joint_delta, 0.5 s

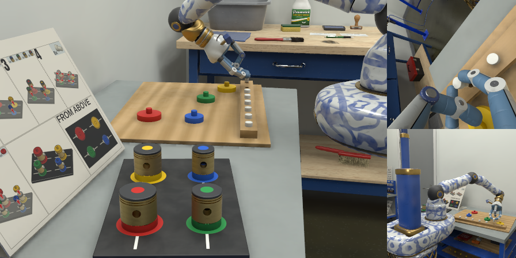R joints 16 68 -18 58 -14 100 -37, 418 -283 85, -79 -13 -59, 58 13 -80, 27, tips 0 29 102, 16 10 148, -14 9 148. Torso joints 578. Base. Camera 314 1125 399, 18 -92 -34, -98 -19 0

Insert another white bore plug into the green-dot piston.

R482311586680553464376485t500500500i496500498m506499498 B500500500
